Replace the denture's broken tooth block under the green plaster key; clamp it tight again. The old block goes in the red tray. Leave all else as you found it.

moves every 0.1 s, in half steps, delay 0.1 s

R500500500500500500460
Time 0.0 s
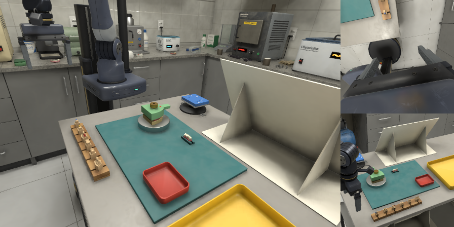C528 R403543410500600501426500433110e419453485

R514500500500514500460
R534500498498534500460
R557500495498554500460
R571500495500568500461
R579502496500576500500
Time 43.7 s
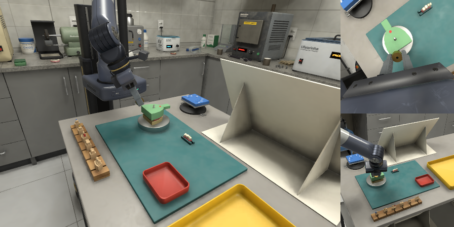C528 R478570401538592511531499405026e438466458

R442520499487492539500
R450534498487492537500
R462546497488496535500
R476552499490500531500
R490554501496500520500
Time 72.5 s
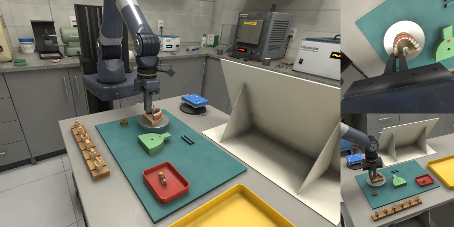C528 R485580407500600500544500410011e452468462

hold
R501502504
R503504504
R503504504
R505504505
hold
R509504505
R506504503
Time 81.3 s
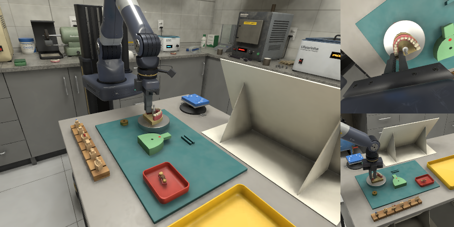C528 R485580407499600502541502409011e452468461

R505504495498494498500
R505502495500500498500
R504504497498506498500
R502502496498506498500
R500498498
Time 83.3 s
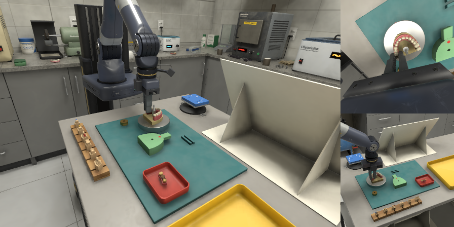C528 R485580407501600500545500411011e452468462

R497504508502506502500
R497504510
R497504510502498500500
R497504510504494500500
R498498502500500500500
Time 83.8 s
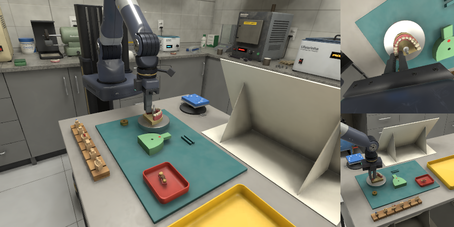C528 R485580407501600500544500410011e451467462

hold
hold
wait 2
R500500502500500500510
R500500502500500500507
hold
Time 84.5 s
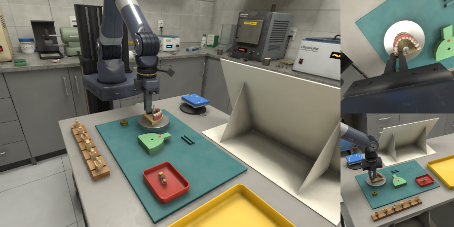C528 R485580407500600500543500410014e452467462

hold
R498498500
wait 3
R498480500
R499460496500498500524
R507444479500494502500
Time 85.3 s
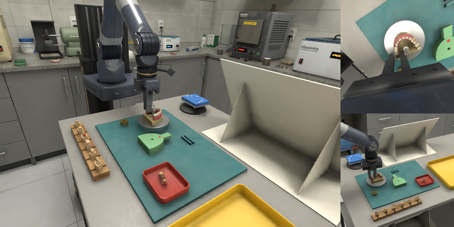C528 R485579407500600500543500410018e451467463

R520440456500492502500
R537458432500492500500
R548484419500492500500
R555502412500492500500
R555514416500492500500
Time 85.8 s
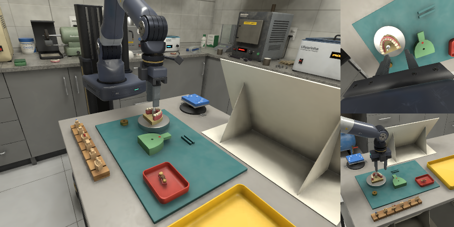C528 R492567393500600500549500413042e454471458

R545540433500492498500
R535562448500492498500
R518562470498494500500
R505548489498494500500
R500524500
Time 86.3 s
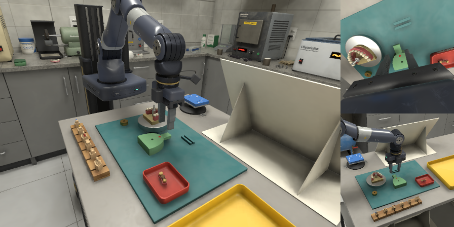C528 R503578376499600501555501417042e463490444

hold
R498500502
hold
R498502502
R498516502
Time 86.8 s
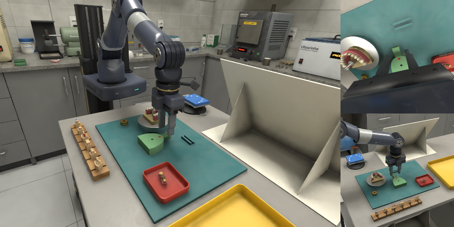C528 R503582376500600500557500418042e463491443

R498532502
R498538502
R498530502
R498518502
hold
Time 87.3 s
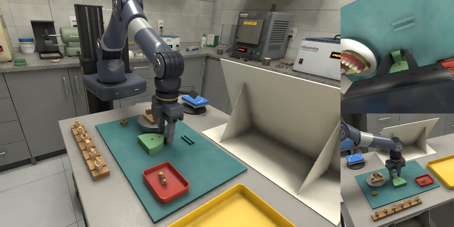C528 R503589376500600500557500418042e464494441

hold
R498498502500498500460
R498498502500498500460
R500498502500500500460
hold
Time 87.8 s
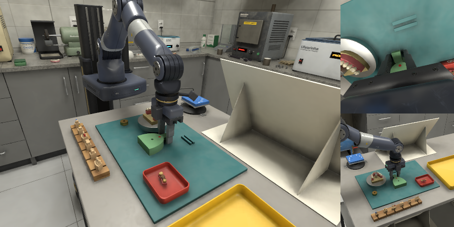C528 R503590376500600500557500418031e464495441

hold
hold
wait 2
R498476500
R498452500
R498424504
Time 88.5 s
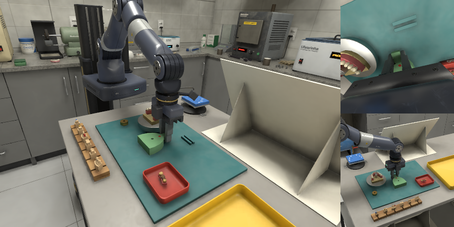C528 R503589376500600500557500418021e464494442

R499408510
R498410534
R495426560
R493452586
R492482598
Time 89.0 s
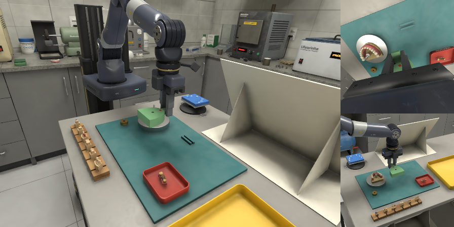C528 R503567383500600500557500418021e460481451

R493496604
R492500598
R493516570500502500500
R495532540
R498534518
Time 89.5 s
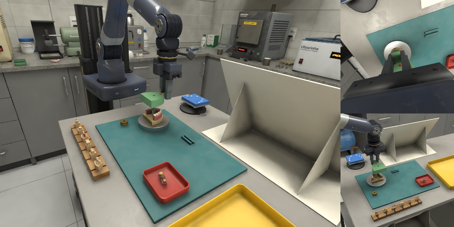C528 R501567408500600499557500418021e456467466

R497526506
R498514502
hold
hold
hold
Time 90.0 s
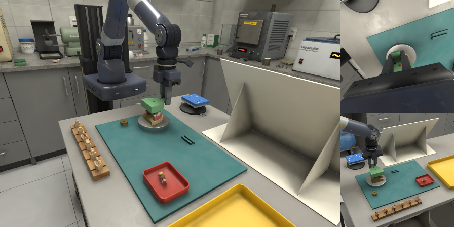C528 R501573410500600500556500417021e458468465

R498502500
R498506500
R498508500
R498508500
R498510502
R498510502
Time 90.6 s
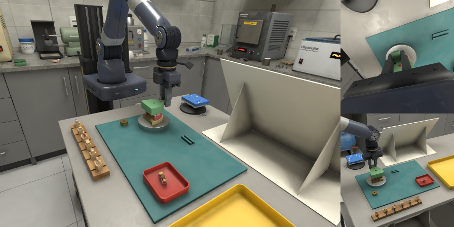C528 R501575410500600500556500417021e458469465

R500510500
R500508500
R498508500
R498508502
R498510502
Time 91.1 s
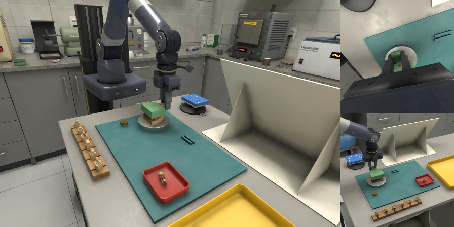C528 R501578410500600500556500417021e459470464

R498510502
R498506500
R498498502
hold
R498498500
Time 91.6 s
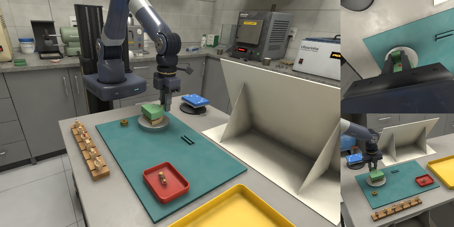C528 R501579410499600500556500417021e459470463

hold
hold
hold
R498498500500500500521
hold
hold
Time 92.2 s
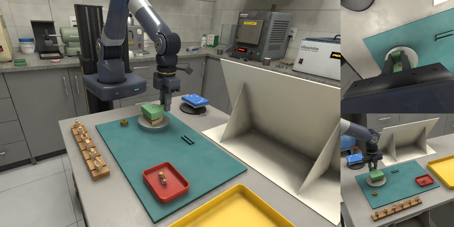C528 R501579410500600500556500417023e459470463

hold
hold
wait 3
R498476502
R492452499500500498503
R465442492500500498503
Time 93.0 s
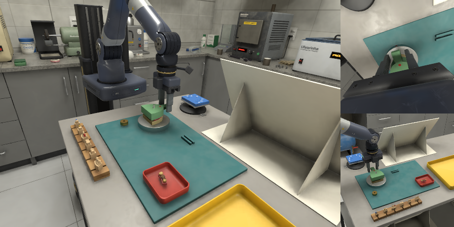C528 R501577410500600500556500417042e459470464

R434448482
R410468475
R398490473
R397504471
R400516474
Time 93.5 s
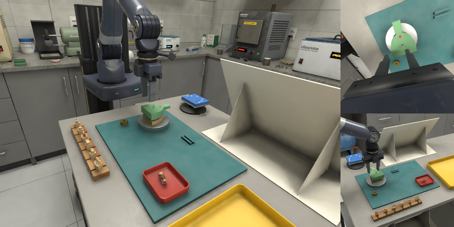C528 R483567405501600500556500417045e447463467

R420544478
R441568485500500502500
R471566492
R490550499
R498526500
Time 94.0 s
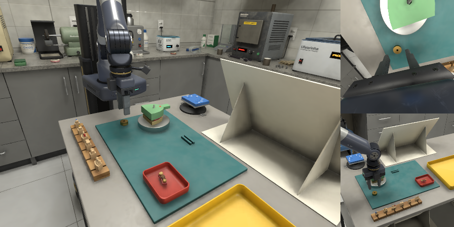C528 R464580400500600501557500418045e442466459

R500508502
hold
hold
R498516500
R498532500
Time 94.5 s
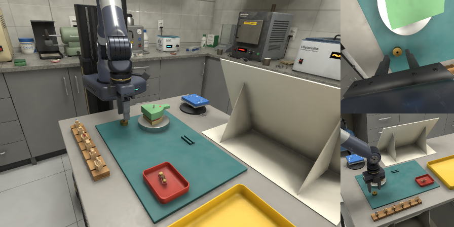C528 R464584400500600500556500417045e443468458

R500538500
R500530502
R500518502
hold
hold
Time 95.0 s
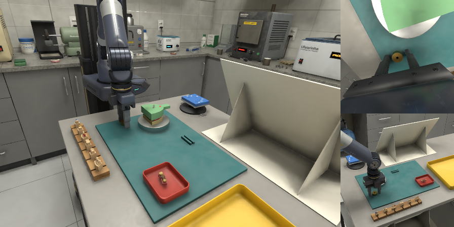C528 R464592400500600500556500417045e444471453

R498498500500500500460
R498498502500500500460
R498498502500500500460
hold
hold
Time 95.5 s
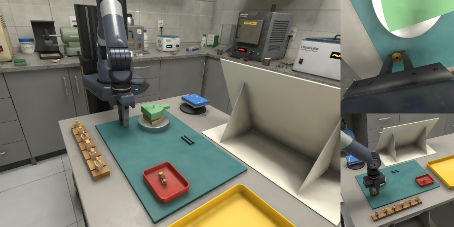C528 R464591400500600500556500417027e444471453

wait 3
R500480500
R500458500
R500434502
R504418502
R522416505
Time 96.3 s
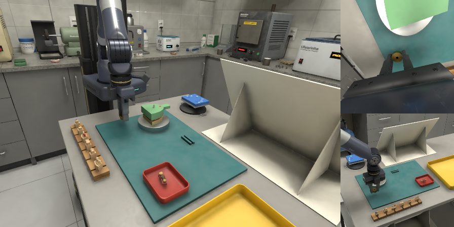C528 R464583400500600500556500417027e442467458

R541424507
R565448510
R583472510
R589490511
R581502512
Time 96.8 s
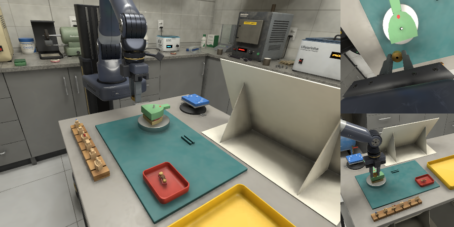C528 R478567401500600500556500417027e446464465

R555514509
R530522506
R510516501
hold
hold
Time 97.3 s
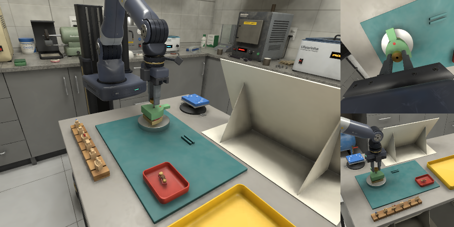C528 R491570403500600500556501417027e453467463

R498498502
hold
R498502502
R498506502
R498508500
R498508500
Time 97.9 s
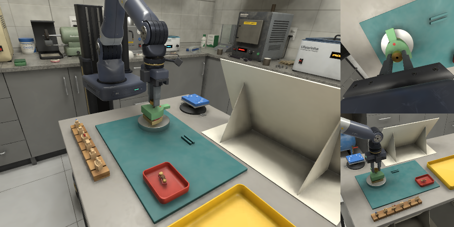C528 R491571403500600500556500417027e453467463

R498508502
R498508502498500500500
R500508502
R498508500
hold
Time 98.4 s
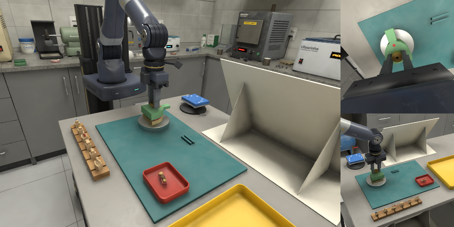C528 R491573403500600500556500417027e453468462

R498498500
hold
hold
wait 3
R498500500500528500500
R498500502500558500500
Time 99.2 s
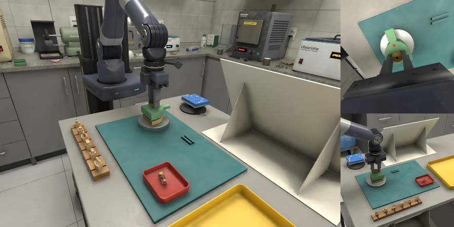C528 R491573403500600500556500417027e453468462

R498500502500580500500
R498500502500596498500
R498500500500604498500
R498500500500606498500
R498500500500604500500
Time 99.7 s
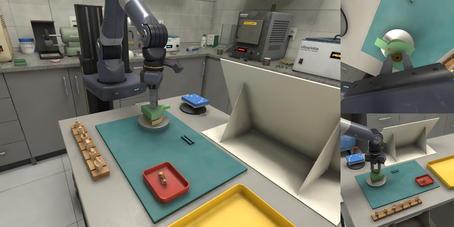C528 R491573403500600500483500402027e453468462

R498500502500604500500
R498500502500604498500
R498500500500604498500
R498500500500602498500
R498500500500602498500
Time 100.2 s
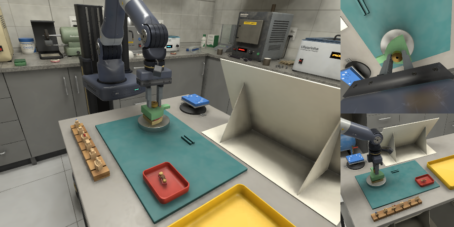C528 R491573403500600500408500460027e453468462

R498500500500604498500
R498500500500606498500
R498500500500604498500
R498500500500602498500
R498500500498606498500
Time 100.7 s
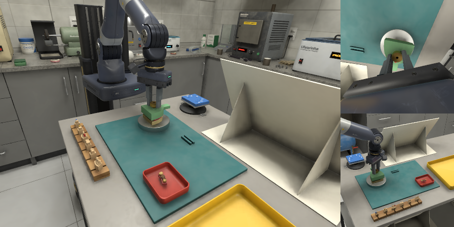C528 R491573403499600500416499554027e453468462

R498500500498604498500
R498500500498604498500
R498500500498604498500
R498500500498604498500
R498500500500600500500
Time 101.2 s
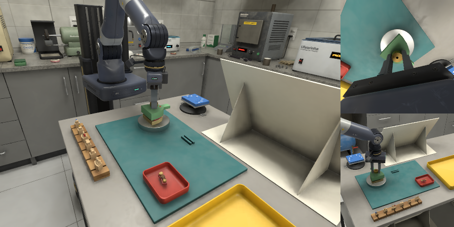C528 R491573403500600500500500600027e453468462

R498500500500588500500
R498500500498570500500
R498500500500540500500
hold
hold
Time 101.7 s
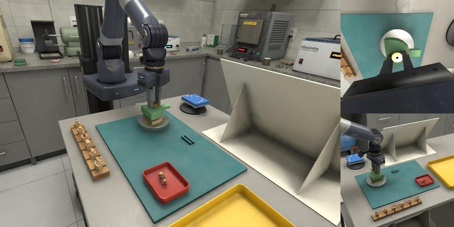C528 R491573403500600500565500576027e453468462

R498500500500500500510
R498500500498500500509
hold
hold
R500498502500494500500
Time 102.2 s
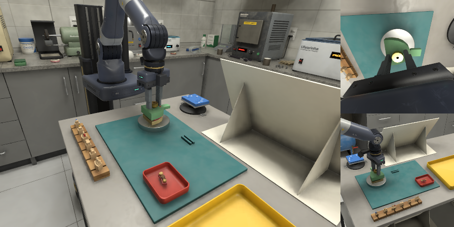C528 R491573403500600499566500576036e453468462

R500498502500470500500
R498498502500442500500
R498498502500416500500
R498498500500402500500
R498498500500394500500
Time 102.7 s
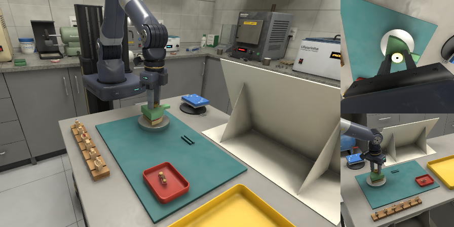C528 R491573403500600500531500595036e453468462

R498500502500392500500
R500500502500394502500
R500498502500392502500
R498498500500394500500
R498498500500394500500
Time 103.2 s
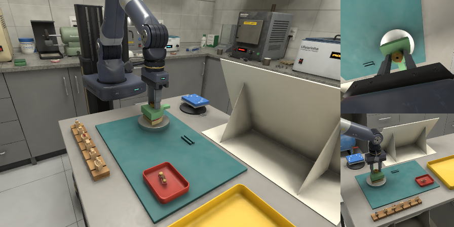C528 R491573403500600500436500577036e453468462

R498500502500394500500
R500500502500394500500
R498498500500396500500
R498498500500394500500
R498498502498392500500
